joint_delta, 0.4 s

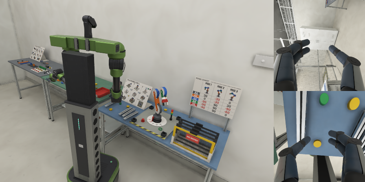R joints -23 7 90 30 -80 112, 495 -3 889, 6 -9 -99, -3 -100 9, 46, tips 0 -32 145, 12 31 146, -12 31 147. L joints 77 -17 140 0 -77 0, 181 661 1175, 22 97 -7, -2 -7 -100, 49, tips 0 34 146, 12 -33 146, -12 -32 146. Torso joints 734. Base. Camera -1142 -796 1842, 87 27 -41, 33 -94 6

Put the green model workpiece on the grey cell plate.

R597617298557591501499t500500500i500501500m500500500 L501500500501500499499t500500500i500500500m500500500
